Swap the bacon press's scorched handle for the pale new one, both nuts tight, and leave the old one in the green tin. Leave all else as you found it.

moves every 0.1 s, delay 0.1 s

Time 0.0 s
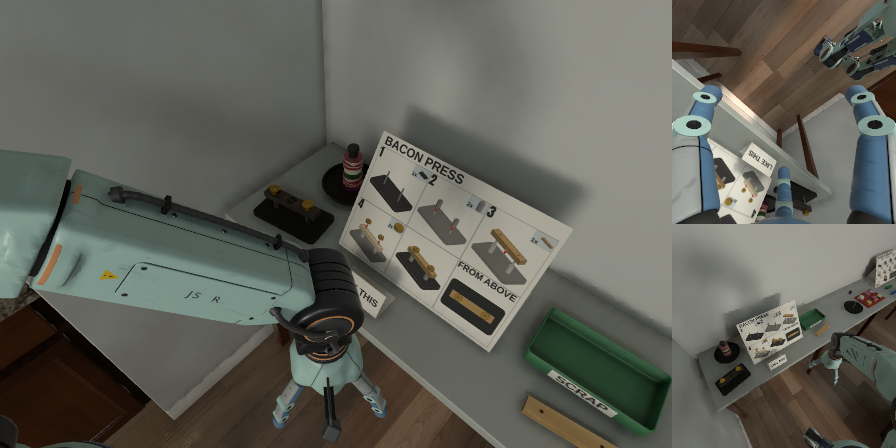C550 R498652302500600500409500542142t500418647i571541647m429541647e428540285

hold
B501499500
B504495500
B507490500
B511484500
B515479500
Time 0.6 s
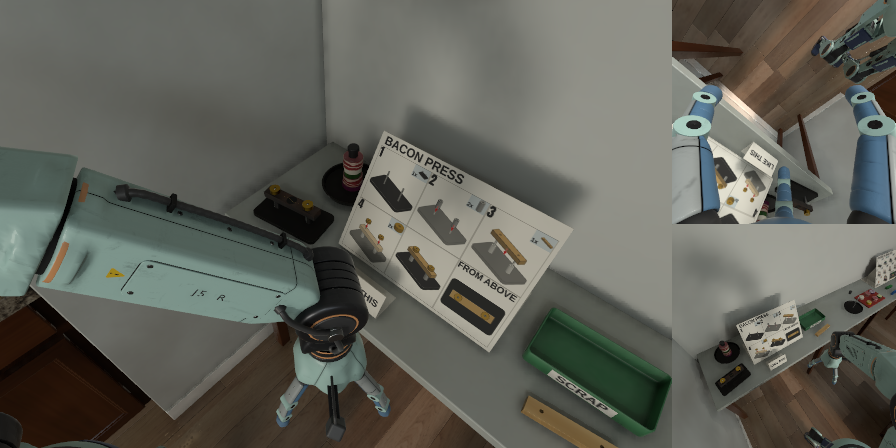C550 R501652303500600500409500542142t500418647i571541647m429541647e433540286

B518476499
B520473499
B522469500
B524466500
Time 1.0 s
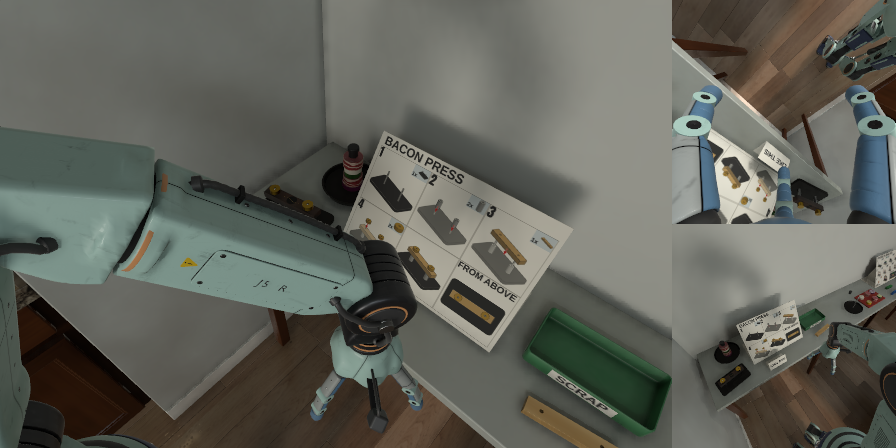C550 R513652305500600500410500543142t500418647i571541647m429541647e443540288

B525465499
B526464499
B526464500
B527464500
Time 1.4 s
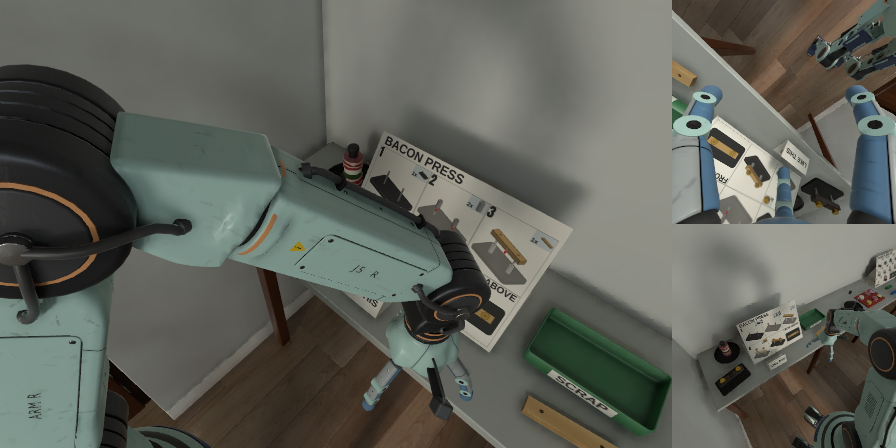C550 R532652308500600500410500543142t500418647i571541647m429541647e462540292

B526465499
B524467499
B522469500
B520473500
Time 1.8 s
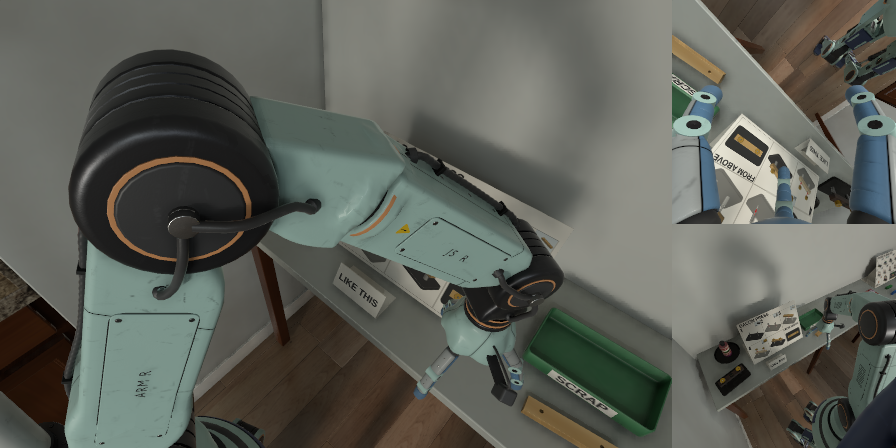C550 R551652312500600500410500543142t500418647i571541647m429541647e481540295

B518476499
B514480499
B511485500
B507490500
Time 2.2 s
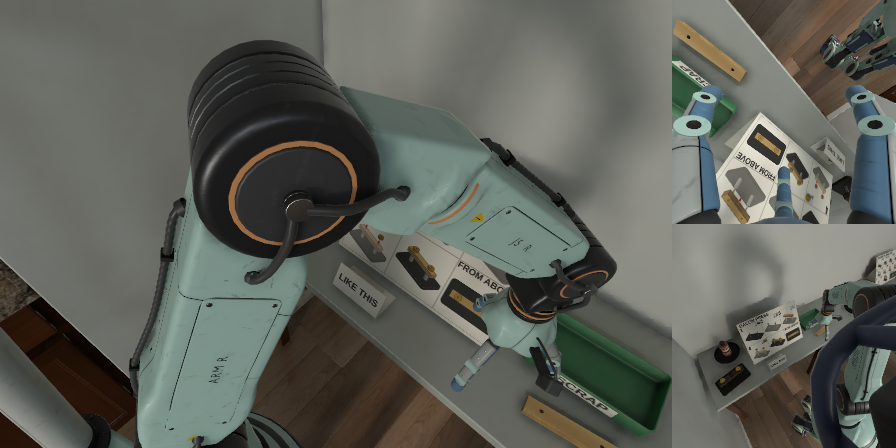C550 R564652314500600500410500543142t500418647i571541647m429541647e494540298

B504495500
hold
hold
hold
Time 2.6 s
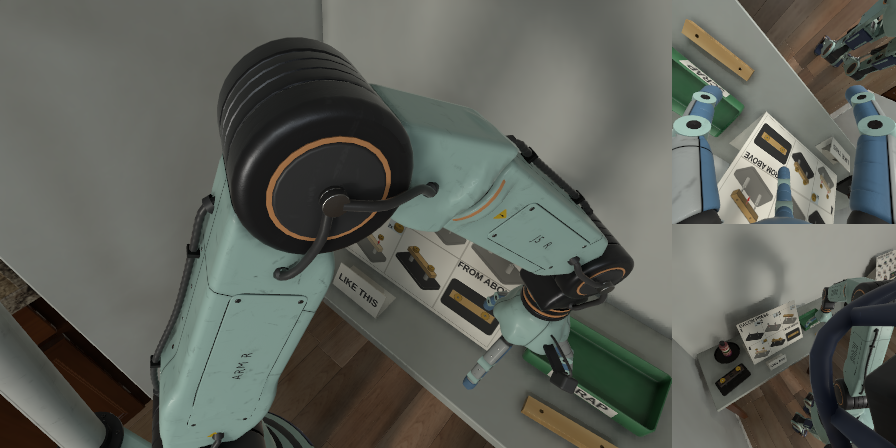C550 R567652315500600500410500543142t500418647i571541647m429541647e497540298

hold
hold
hold
hold
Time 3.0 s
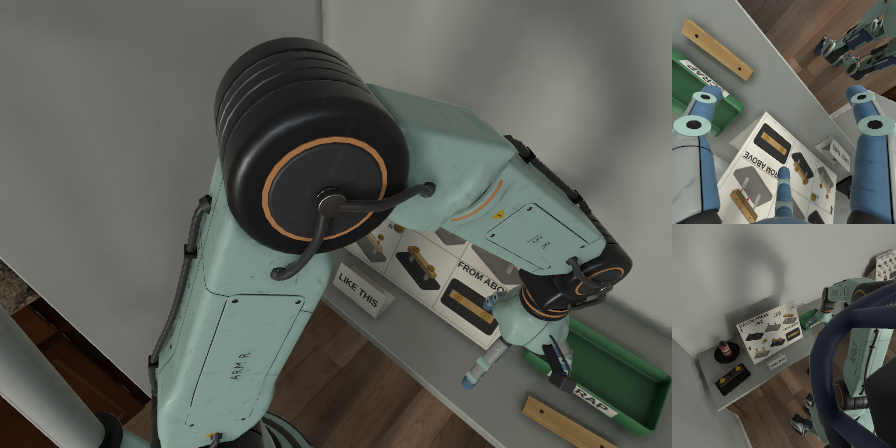C550 R567652315500600500410500543142t500418647i571541647m429541647e497540298

R495501507500501500500t500507500i494497500m506497500
R488502515500503500500t500512500i490494500m510494500
R481503525500506500500t500511500i490494500m510494500
R475504532500509500500t500509499i491495499m509495499
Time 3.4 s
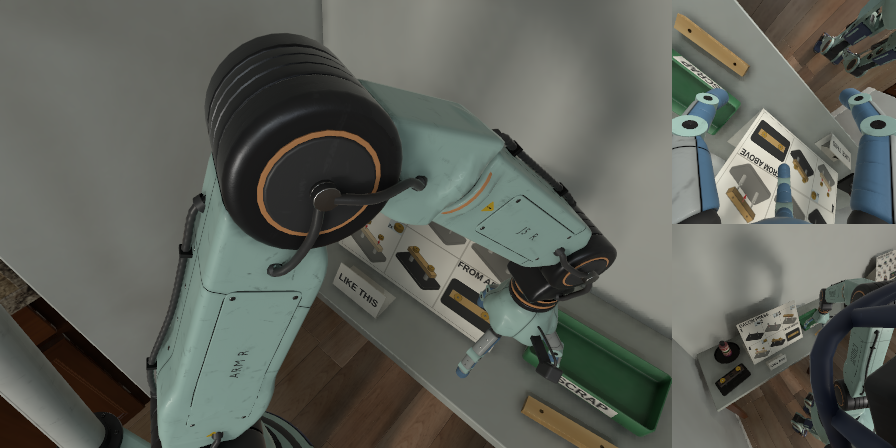C550 R563653319500600500411500546130t500427647i563536647m437536647e496539299

R472505537500512500500t500506500i491495500m509495500
R469506540501515500500t500505500i490495500m510495500
R469506541501519500500t500506500i490494500m510494500
R469505542501522501500t500507500i490494500m510494500
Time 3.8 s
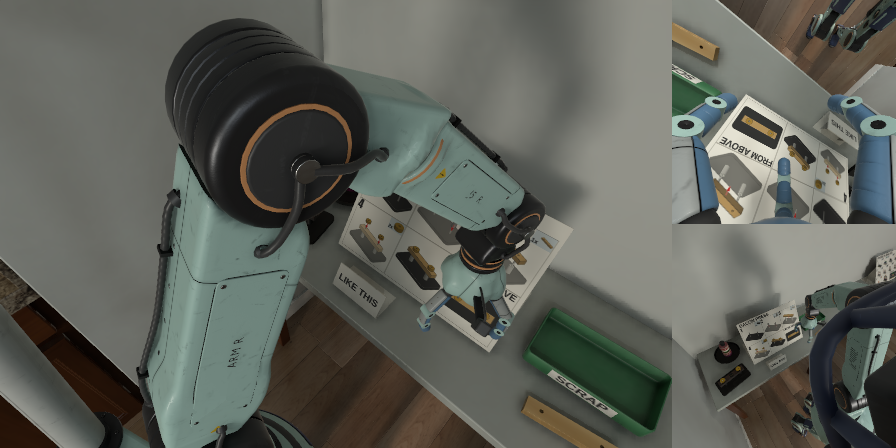C550 R549655338501600500425501566105t500436647i551530647m449530647e490539304

R469505542501525501500t500508500i490494500m510494500
R469506541501528500500t500508500i490494500m510494500
R469506541501531500500t500508500i490494500m510494500
R469506542501534501500t500508500i490494500m510494500
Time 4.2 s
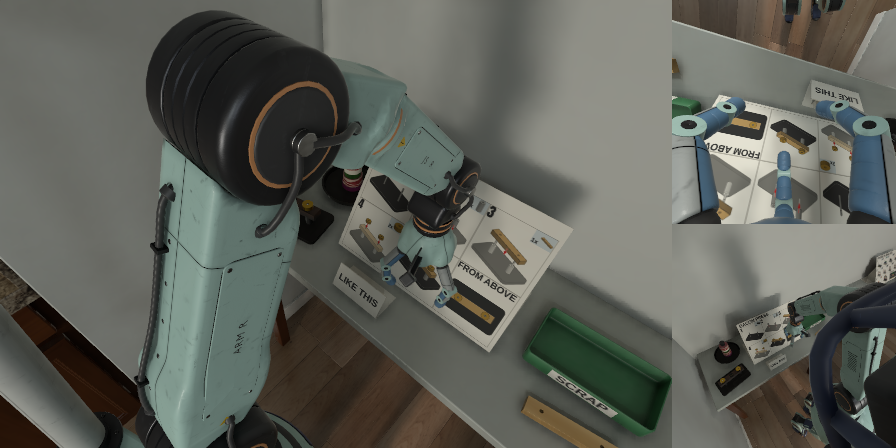C550 R537657354501600500453501588083t500445647i541523647m459523647e488539307

R468506542501535501500t500508500i489494500m511494500
R469505542501535501500t500511500i489494500m511494500
R468506542501536501500t500512500i495497500m505497500
R470506542501536500500t500512500i495497500m505497500
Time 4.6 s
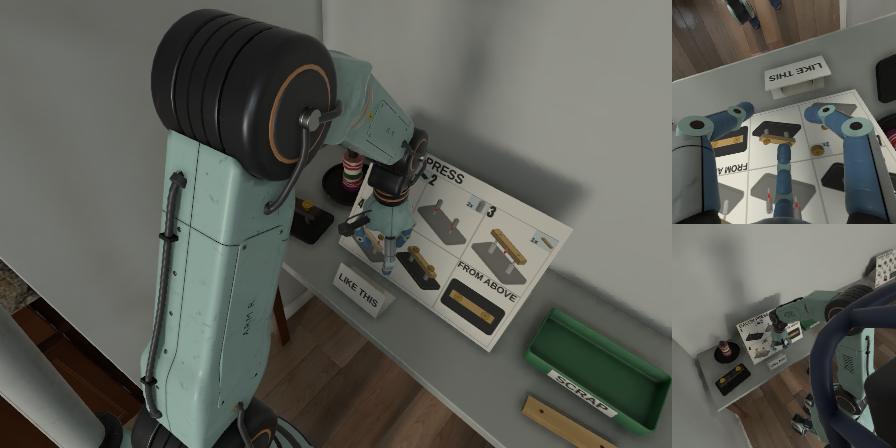C550 R523660372500600499504500600057t500456647i529517647m471517647e486542315

R469506542501536500500t500512500
R469506542501535501500t500504499i494496498m506496498
R469506541501531501500t500514495i480488491m520488491
R469506543501529500500t500504499i495497498m505497498
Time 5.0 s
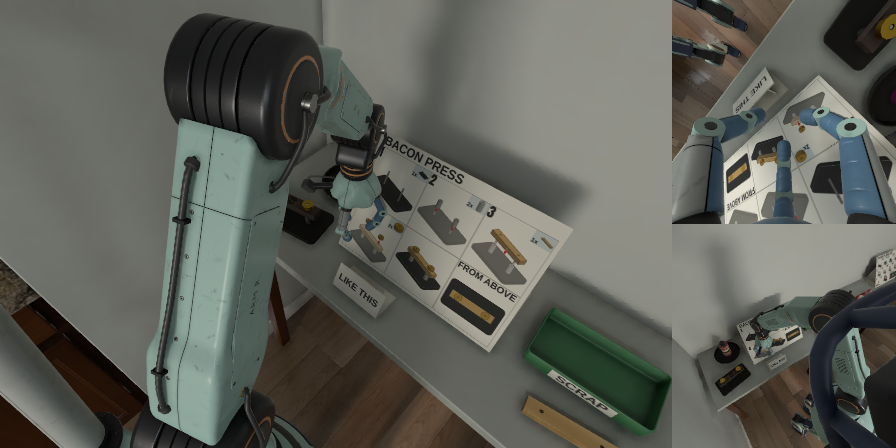C550 R509662391500600499555500584042t500468646i524513646m476513646e484546325

R469507542501525500500t500514496i486492494m514492494
R469509541501522501500t500497503i511506505m489506505
R471513539501519501500i510506504m490506504
R473517538501516500500
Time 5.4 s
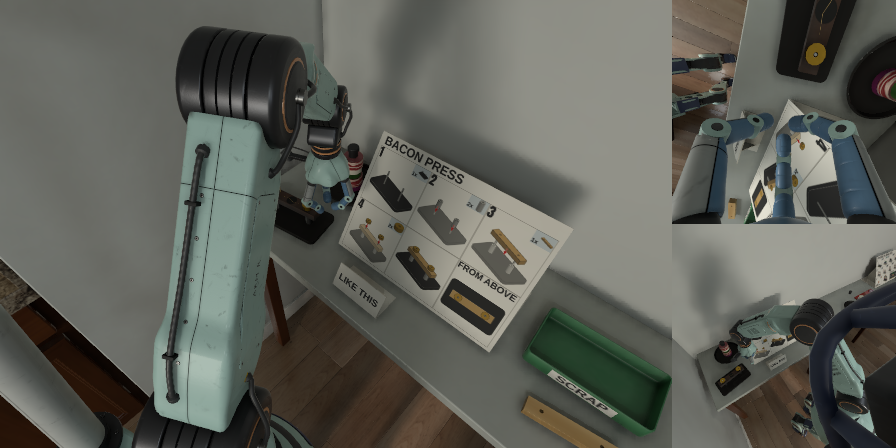C550 R493667411500600499583500556031t500474646i519511645m481511645e480555340

R476519533501513500500
R481517526501510500500
R488511516501506500500
R494507509501503501500
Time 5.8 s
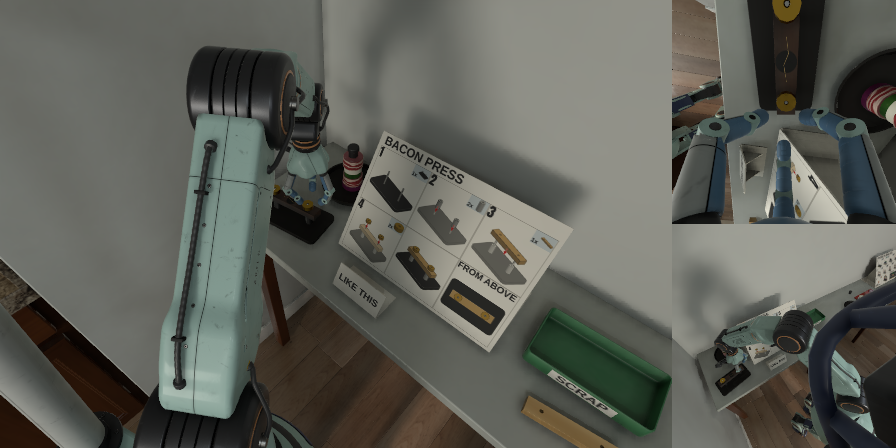C550 R485673422501600499590500543041t500471647i525514646m476514646e477563348

R497503504
R499501502
hold
R500501500
hold
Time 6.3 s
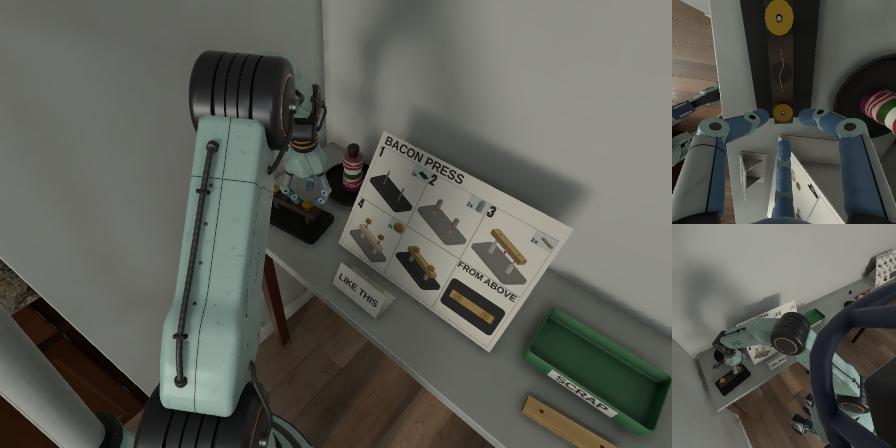C550 R484674423500600500591500542041t500471647i525514646m475514646e476565350

hold
hold
R498506501
R497513501
R498516500
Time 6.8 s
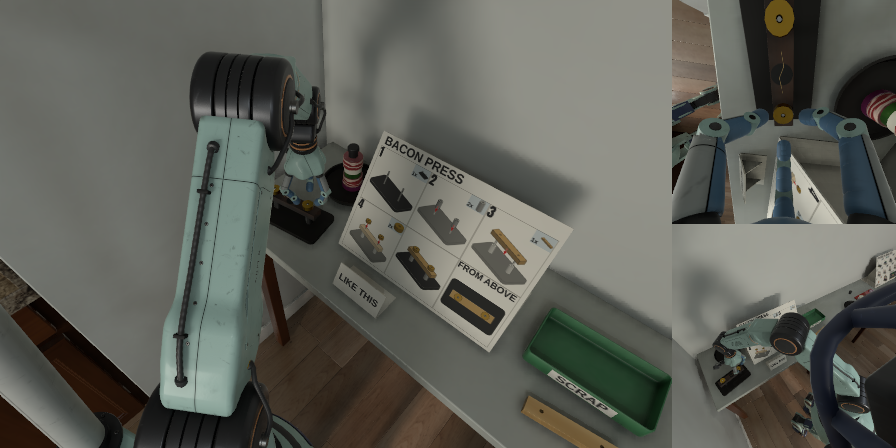C550 R483676424500600500591500542041t500471647i525514646m475514646e476566351

R499516500
R499512500
R500507500
hold
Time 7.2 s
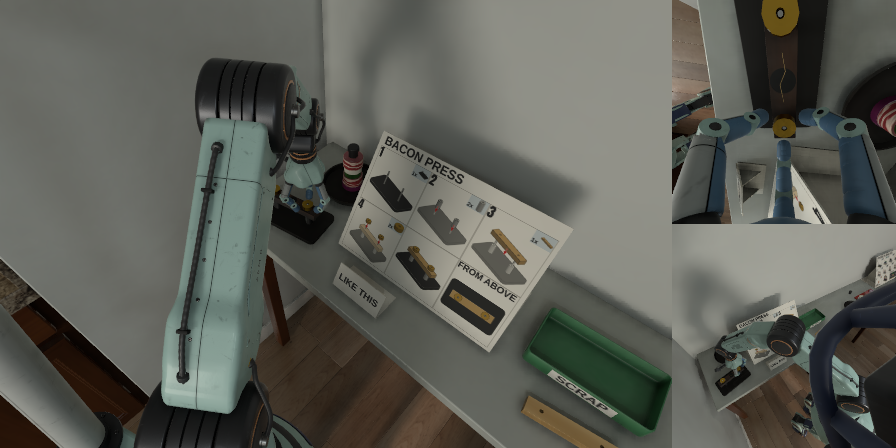C550 R483682424500600500591500542041t500471647i525514646m475514646e476569353

hold
hold
Rt500513500i490494500m510494500
R500500500500499499500
Rt500509500i490494500m510494500
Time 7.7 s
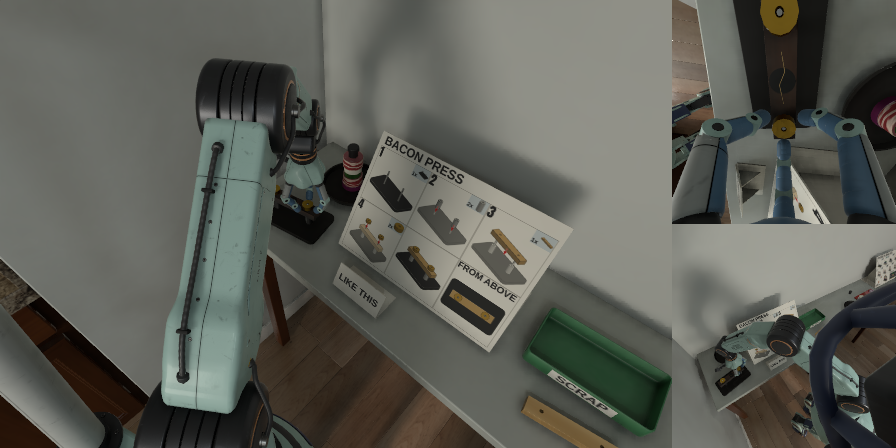C550 R483683424500600500591500542026t500480647i519511647m481511647e476569354

R500500500500498500500t500504497i494497497m506497497
R500500500500493500500t500511494i487492492m513493492
R500501500500484500500t500518489i479488485m521488485
R500500500500467500500t500519490i479487486m521488486
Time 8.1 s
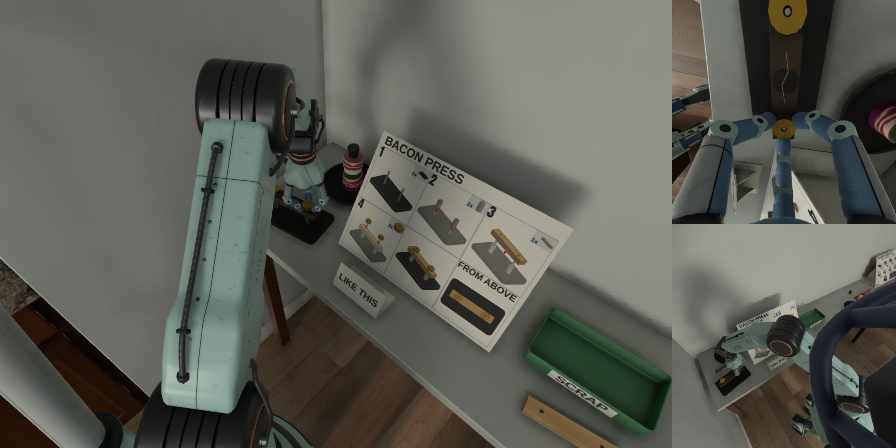C550 R483683424500600500585500553022t500481646i516509646m483509646e476569354

R500499500500451500500t500515492i483489489m518490489
R500499500500445500500t500512494i485491491m516492491
R500499500499443500500t500514493i483489490m518491490
R500499500499444500500t500516492i481488488m521490488
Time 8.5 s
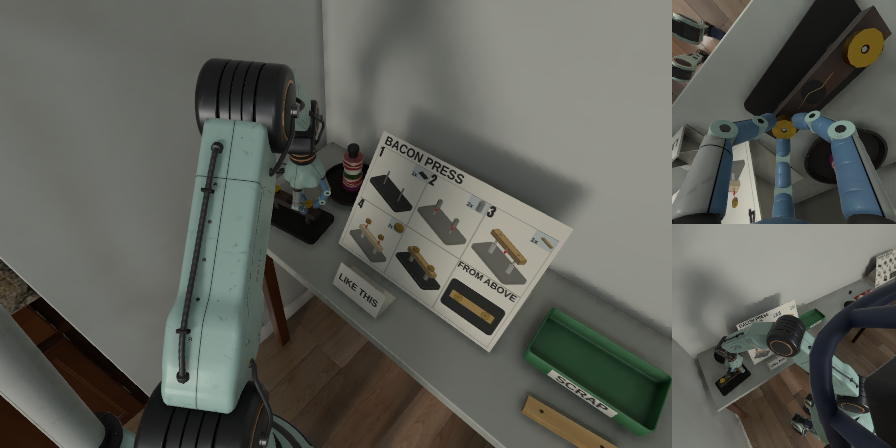C550 R483683424500600500532500595022t500481646i516509646m483509646e476569354

R500499500500443500500t500517491i480487487m521489487
R500499500500444500500
R500499500500443500500
R500499500500443500500
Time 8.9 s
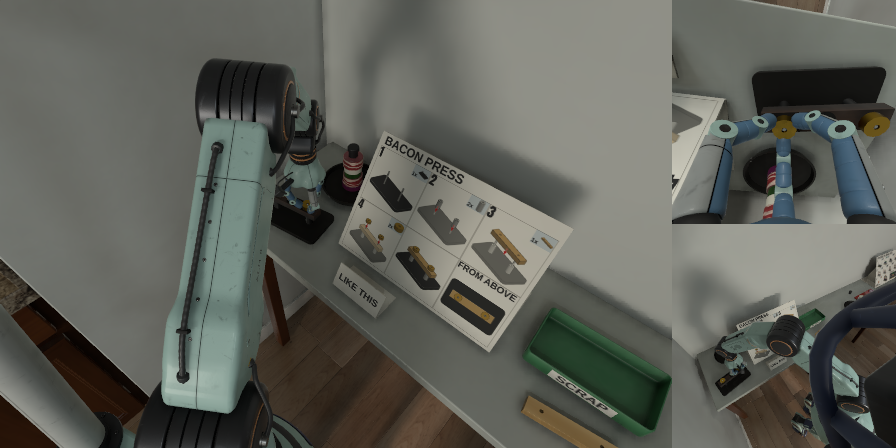C550 R483683424500600500449500586021t500482646i516509646m483509646e476569354

R500498500500443500500
R500499500499443500500
R500499500499443500500
R500499500500443500500
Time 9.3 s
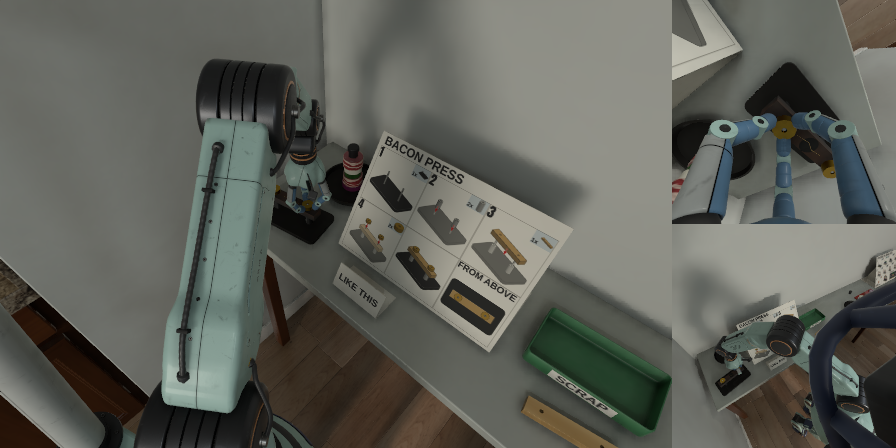C550 R483683424500600500402500518021t500482646i516509646m484509645e476569354

R500499499500446500500
R500498499500459500500
R500499500500473500500
R500500500500500500500t500514493i482489489m519491489
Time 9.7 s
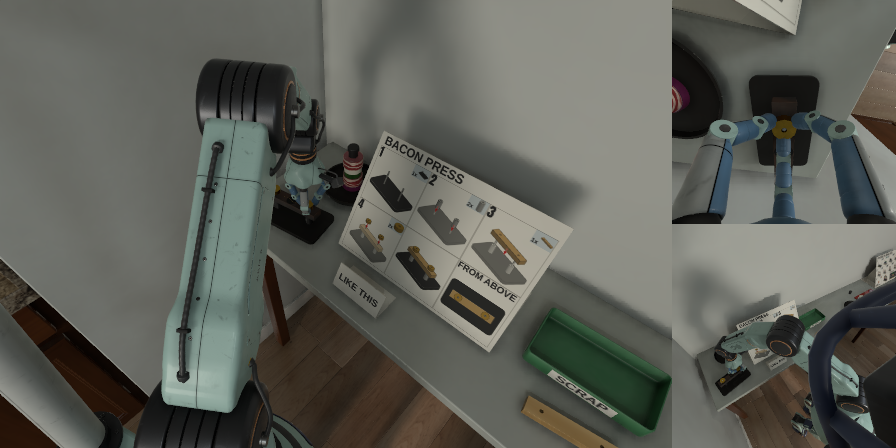C550 R483683424500600500415500447021t500482646i516509646m483509645e476569354

Ri483489490m518491490
hold
Rm517490490
hold
Rt500513494i482491490m516490491
Rt500506497i491496496m508495496
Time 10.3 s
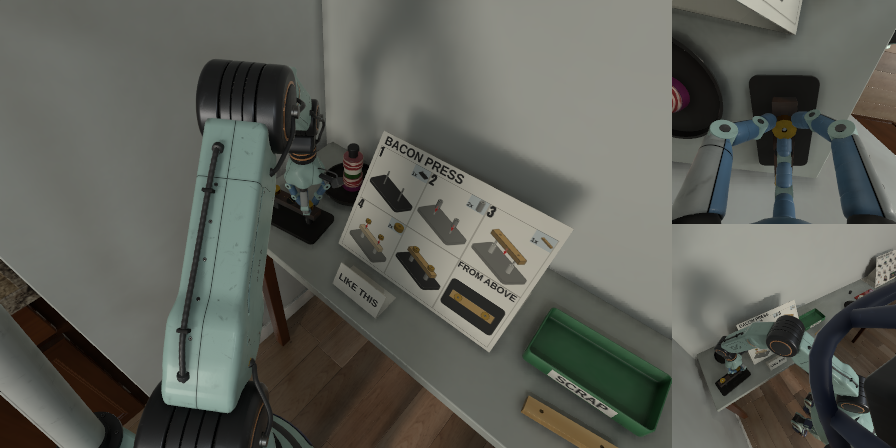C550 R483683424500600500411500454021t500482646i517508646m484509645e476569354

Rt500499500i500500501m500501500
Rt500498500i502501500m498501500
Rt500496500i504502500m497502500
Rt500493500i506504499m494503500
Rt500493500i506504500m493504500
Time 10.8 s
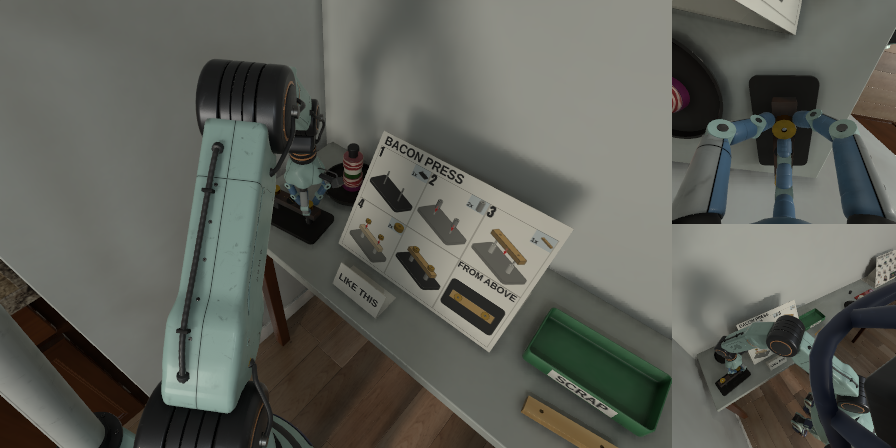C550 R483683424500600500411500454027t500479646i519510646m482511646e476569354

Rt500495501m495503501
Ri502502501
hold
hold
hold
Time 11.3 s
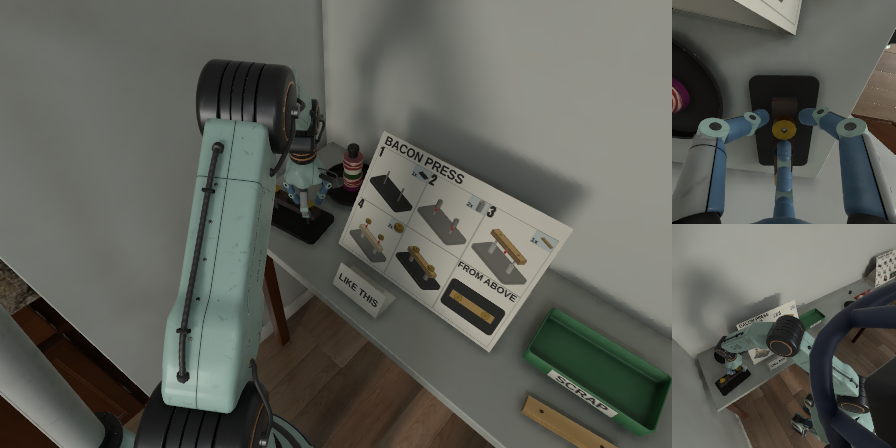C550 R483683424500600500411500454041t500472647i525514647m475515647e476569354

R500499499
R500498499
hold
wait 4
R500500500501508500500
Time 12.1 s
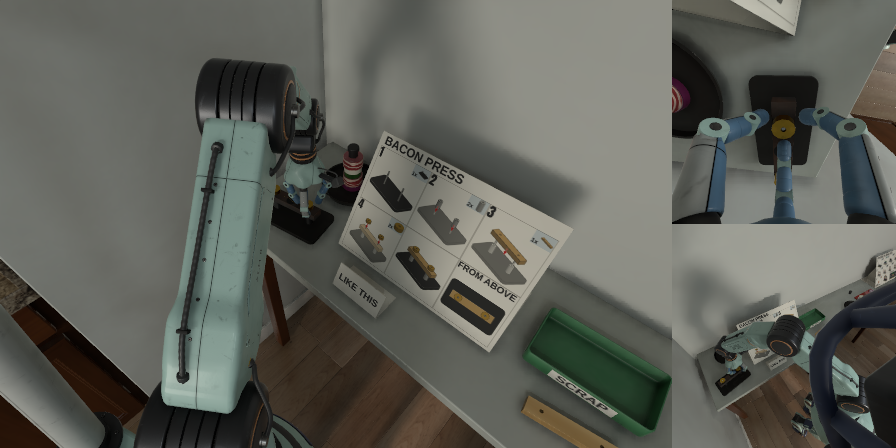C550 R483682423500600500411500454041t500472647i525514647m475515647e476569353

R500500500501518500500
R500500500500532500500
R500500500500544500500
R500500500500550500500
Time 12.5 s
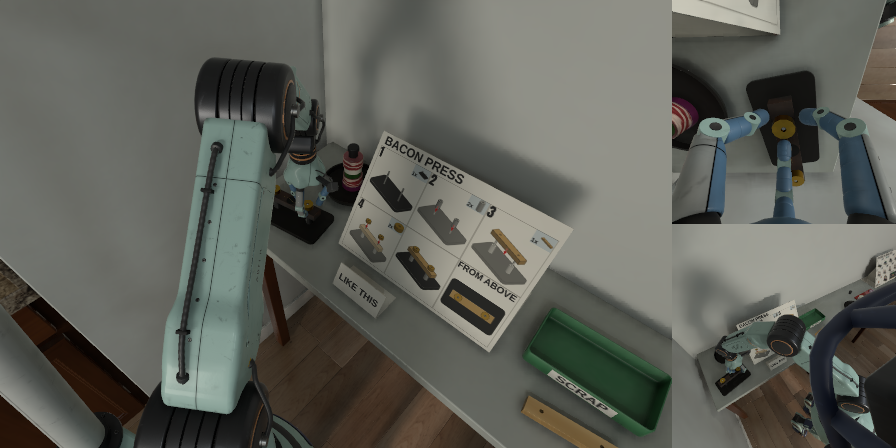C550 R483682423500600500402500481041t500472647i525514647m475515647e476568353

R500500500500551500500
R500500500500551500500
R500500500500551500500
R500500500500551500500
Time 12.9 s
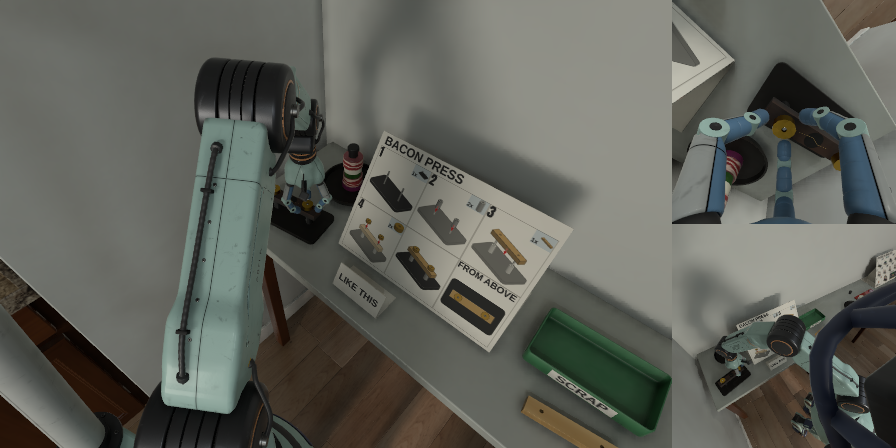C550 R483682423500600500416500555041t500472647i525514647m475515647e476568353

R500500500500551501500
R500500500500552501500
R500500500500548500500
R500500500500529500500
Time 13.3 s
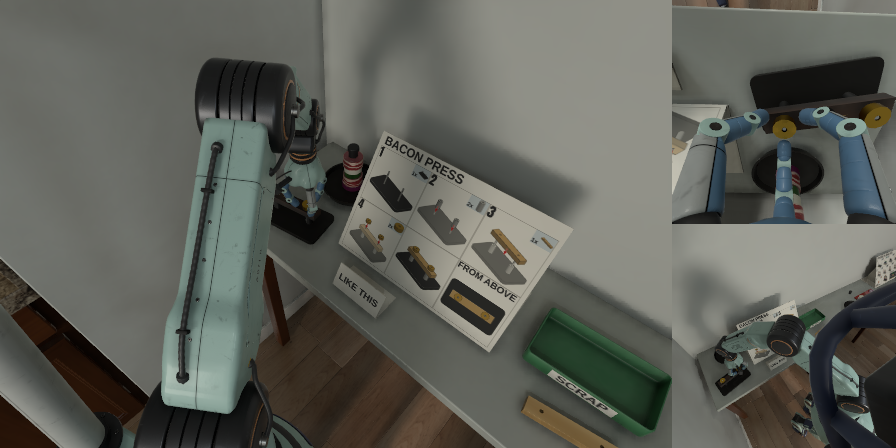C550 R483682423500600500479500598041t500472647i525514647m475515647e476569353

R500500500500510500500
hold
hold
Rt500506500i494497500m505497500
Rt500513500i489494500m510494500
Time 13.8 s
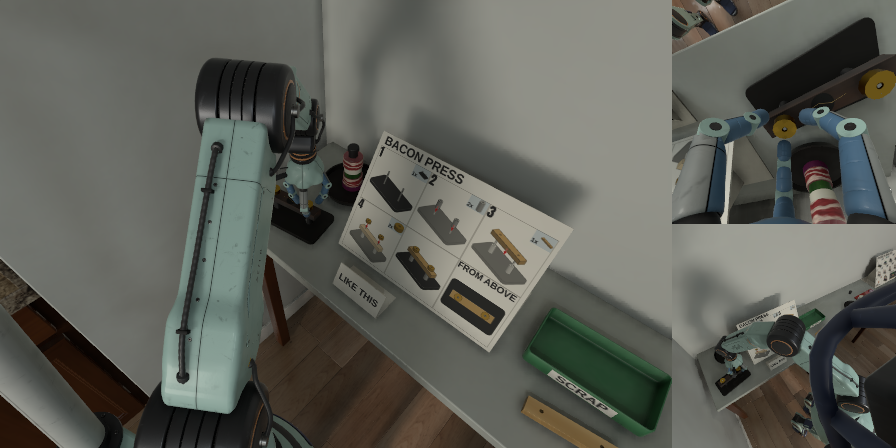C550 R483682423500600500505500600041t500472647i525514647m475515647e476569353

Rt500513500i489494500m510494500
Rt500503499i496498499m503498499
Rt500510494i486492492m513492493
Rt500519489i476486484m523486485
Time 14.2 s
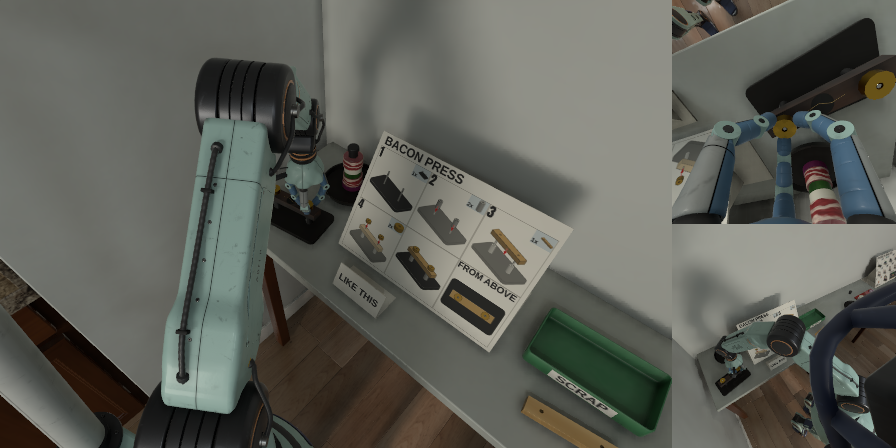C550 R483682423500600500505500600024t500481648i518510648m482511647e476569353

Rt500518491i477487486m522487487
Ri478488487
Rm520489488
Rt500516492i478487487
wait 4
R500498500
hold
hold
R500498500500498500500
R500498500500495500500
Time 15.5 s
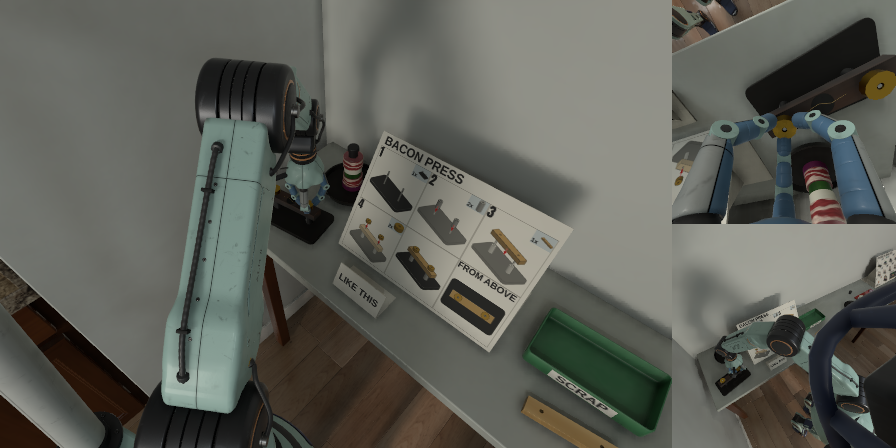C550 R483682423500600500504500600021t500482646i517509646m484509646e476569353

R500498500500494500500
R500498500500495500500
R500498500500495500500
R500498500500494500500
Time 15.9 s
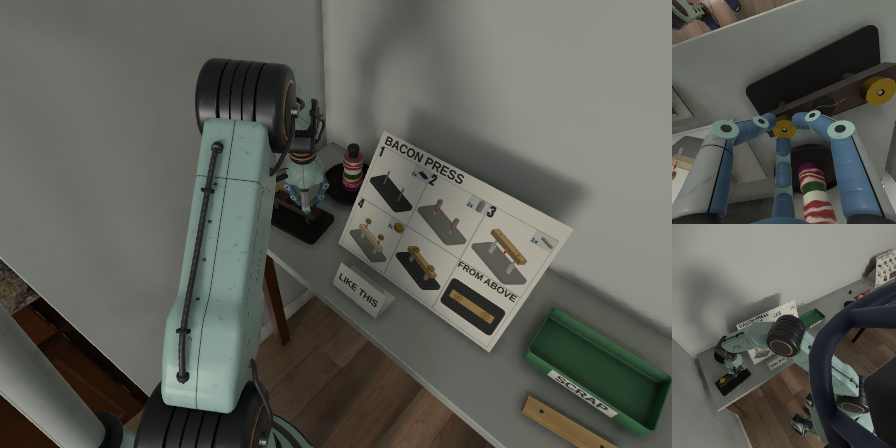C550 R483682423500600500496500600021t500482646i517509646m483509646e476569353

R500498500500494500500
R500498500501494500500
R500498500501494500500
R500498500500494500500
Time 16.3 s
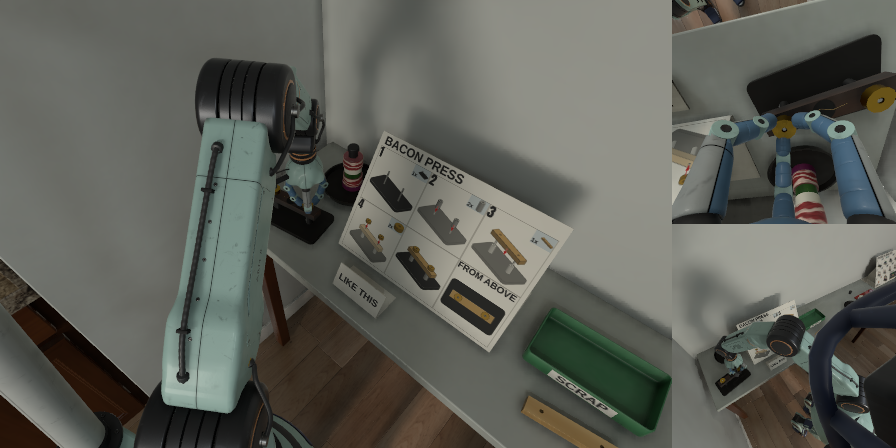C550 R483682423500600500487500599021t500482646i517509646m483509646e476568353

R500499500500494500500i479486487m522491488
R500499500500494500500
R500498500500495500500
R500498500500495500500
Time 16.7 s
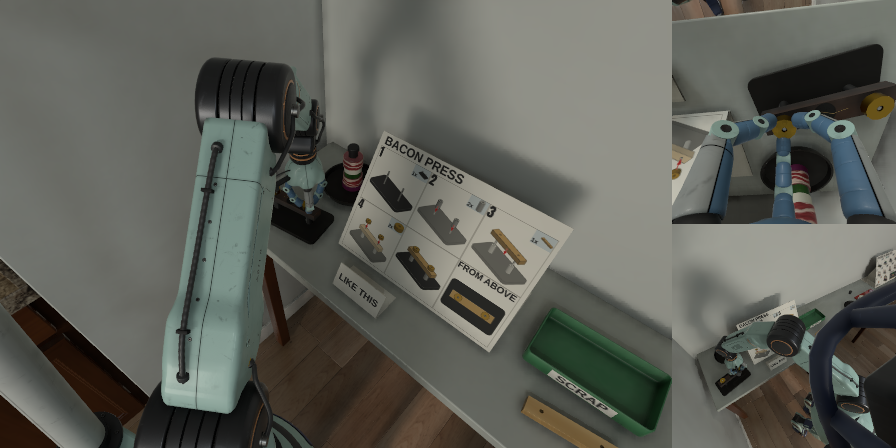C550 R483682423500600500479500598021t500482646i517509646m484509646e476568353

R500498500500494500500
R500498500500494500500
R500499500500494500500
R500499500500494500500
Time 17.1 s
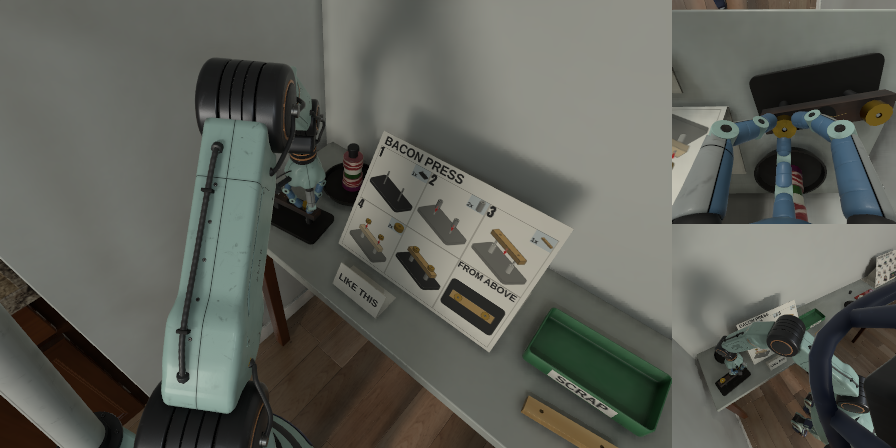C550 R483682423500600500470500595021t500482646i517509646m484509646e476569353

R500498500500494500500
R500498500500495500500
R500499500500495500500
R500499500500494500500
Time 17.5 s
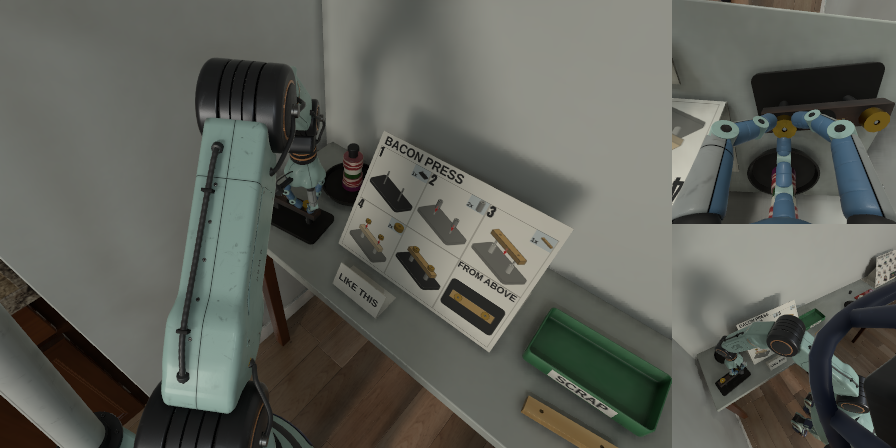C550 R483682423500600500462500593021t500482646i517508646m484509646e476569353

R500498500500494500500
R500498500500494500500
R500499500500491500500
R500499500500488500500
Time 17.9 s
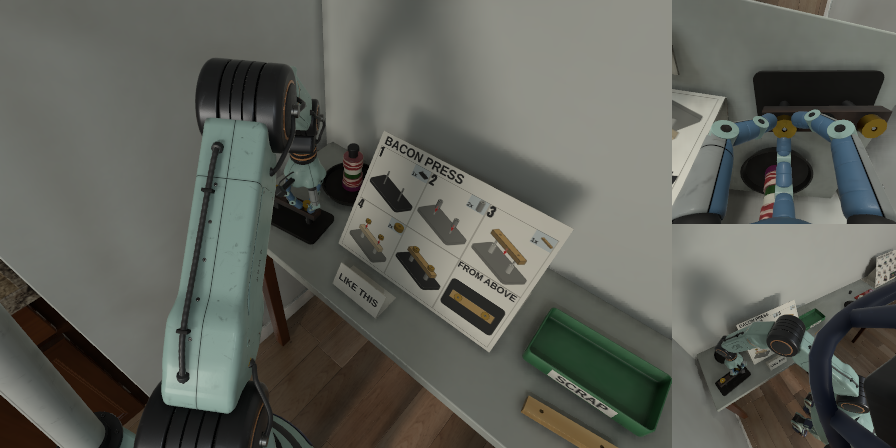C550 R483682423500600500453500588021t500482646i517508646m484509646e476569353

R500498500500486500500
R499498500500486500500
R499499500500487500500i478488486
R500499500500486500500
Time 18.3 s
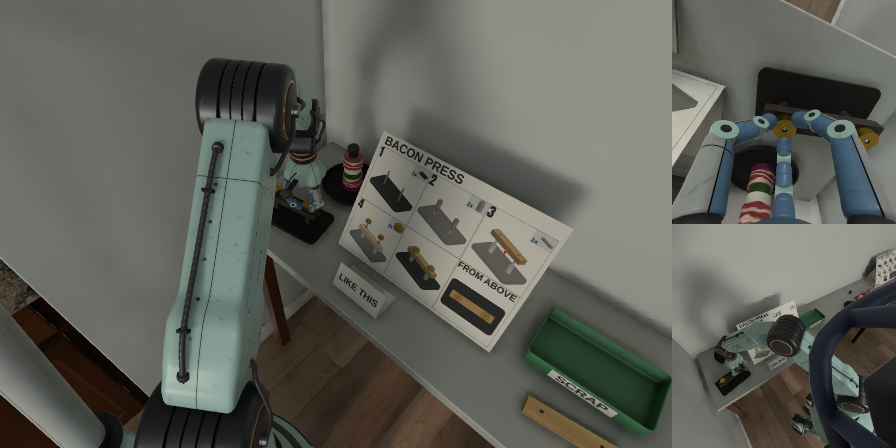C550 R483682423500600500438500579021t500482646i517508646m484509646e476569353

R500498500500486500500t500519490i475487484m524488485
R500498500500487500500t500517491i477487485m522489486
R499499500500492500500t500516492i478487487m521490488
hold
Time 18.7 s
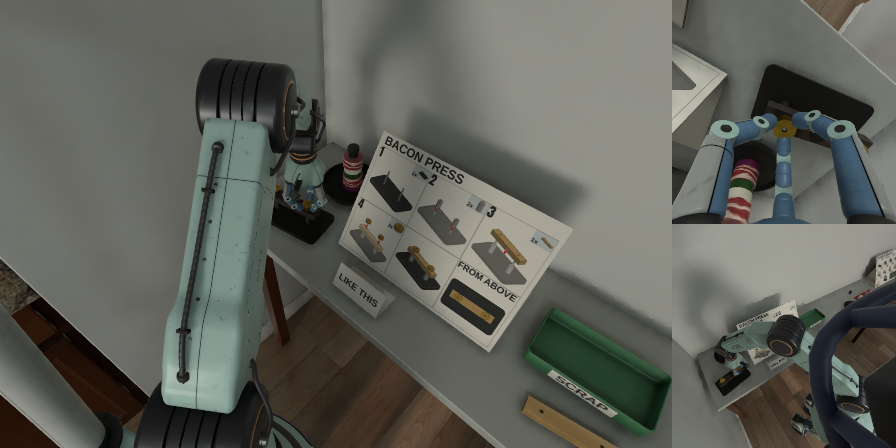C550 R483682423500600500423500563021t500482646i517509646m483509646e476569353

hold
Rt500519490i475486483m525489484
R500498500500499500500t500520489i474485482m526488483
hold
R500498500500498500500t500517491i478487485m523490486
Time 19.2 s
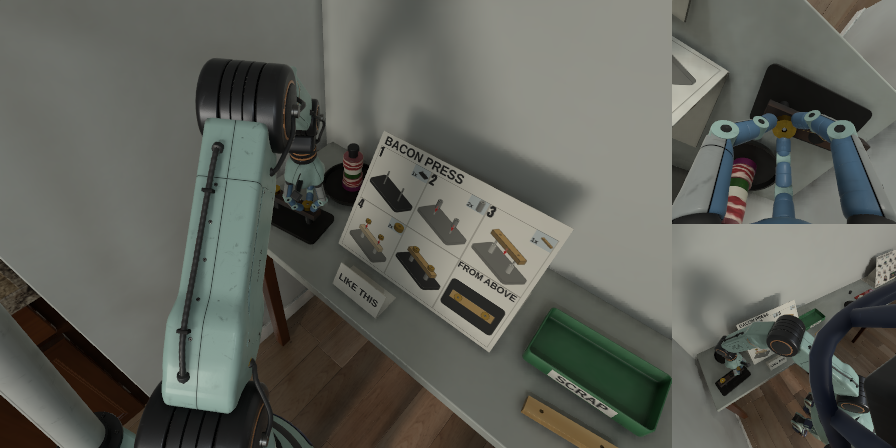C550 R483682423500600500422500562021t500482646i517509646m483509646e476569353

R500498500501493500500t500513494i483490490m518493491
R499498500501485500500t500512494m517494491
R499498500500470500500
R500499500500458500500
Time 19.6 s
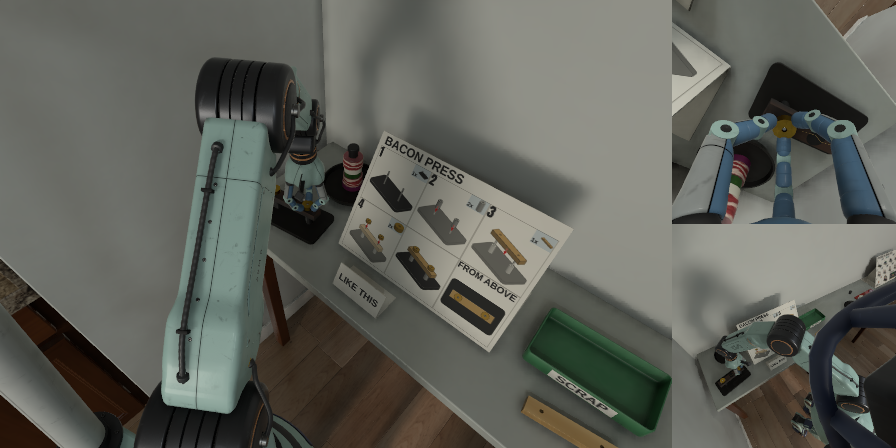C550 R483682424500600500412500547022t500482646i517509646m483509646e476569353

R500499500500453500500t500514493i481489489m519492490
R500498499500452499500t500516492i479488487m521491488
R499499499500451499500t500518491i477487485m523490486
R499499499500451500500
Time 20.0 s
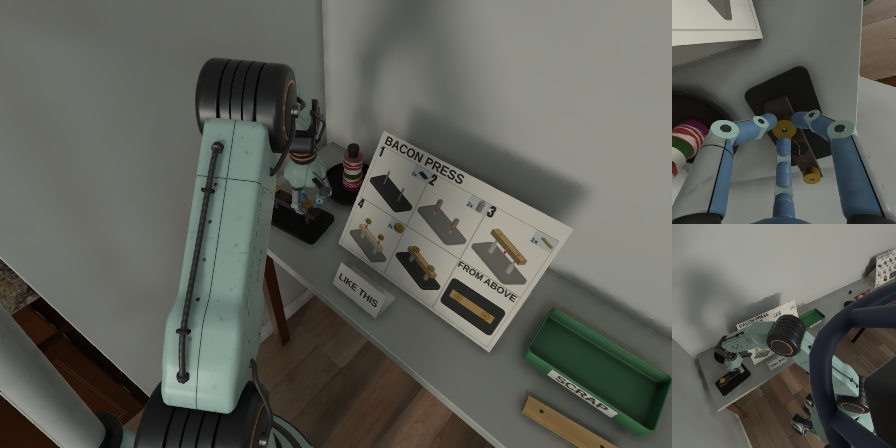C550 R483682424500600500402500478021t500482646i517509646m484509646e476568353

R500498499499452500500
R500498499499452500500
R499498499500451500500
R500498499500455500500
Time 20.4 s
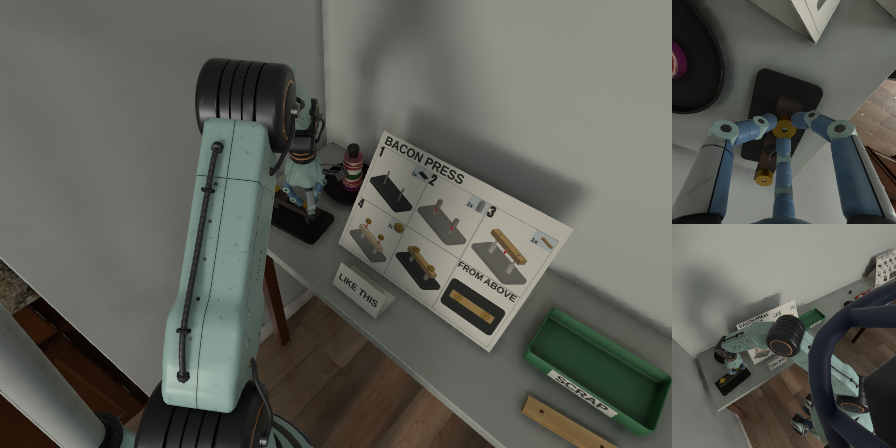C550 R483682424500600500442500418021t500482646i517508646m484509646e476569353

R500498499500472500500
R500499499500490500500
hold
hold
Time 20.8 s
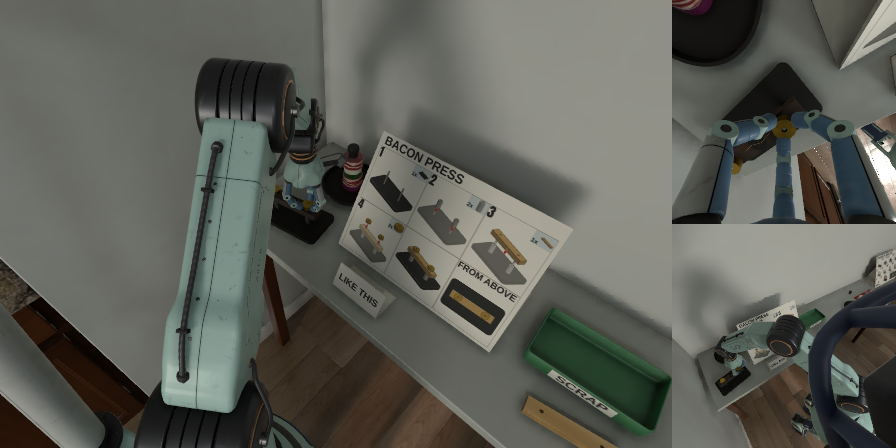C550 R483682424500600500474500403021t500482646i517508646m484509646e476569353

R500498499500502500500t500513494i482490490m518492491
R500498499500504500500t500505498i494497497m506497497
R500499499500509500500t500499500i501500500m499500500
R500499499500518500500t500497500i503501500m497502500
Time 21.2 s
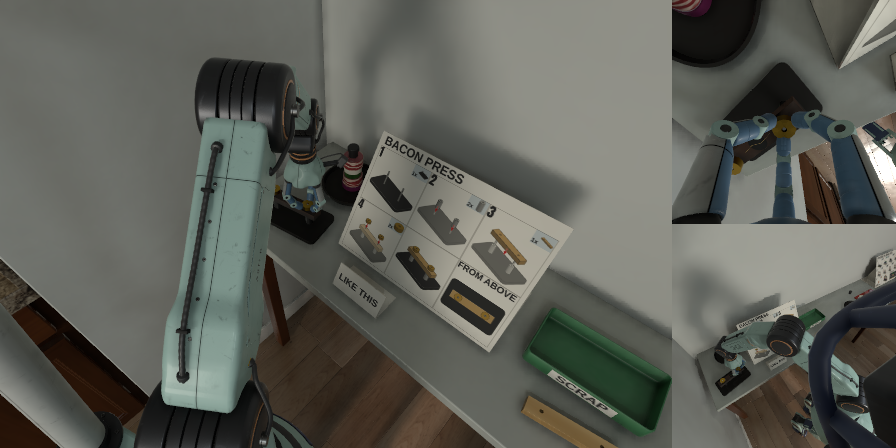C550 R483682424500600500471500404022t500482646i517509646m483509646e476569353

R500499499500535500500t500496500i503502500m496502500
R500499499500550500500
R500500500500556500500m498501500
R500500500500558500500t500498500i501502500m499501500
